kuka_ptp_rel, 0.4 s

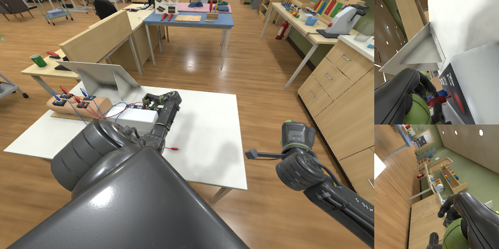R joints 65 27 -83 122 -1 -87 55, 509 -24 251, 60 -17 -78, 75 46 48, 18, tips 17 24 107, 17 70 107, 6 44 74, -10 41 65, -21 39 60. L joints 20 20 25 68 -61 -93 12, 285 642 83, -86 29 -43, -32 -95 0, 2, tips 17 -34 107, 19 -55 109, 7 -45 63, -10 -43 56, -22 -41 51. Torso joints 469. Base. Head 45 52. Camera 76 55 651, 43 44 -79, 71 -71 0

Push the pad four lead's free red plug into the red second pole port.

R: GRIP(18.6)
L: PTP_REL {A1 -0.05, A2 -0.09, A3 -0.03, A4 -0.31, A5 -0.02, A6 0.13, A7 0.37}
L: GRIP(0.5)
L: SET_thumb({thumb_x 0.7, thumb_y -6.1, thumb_z -5.9})
L: SET_index({index_x 1.1, index_y 5.3, index_z -5.9})
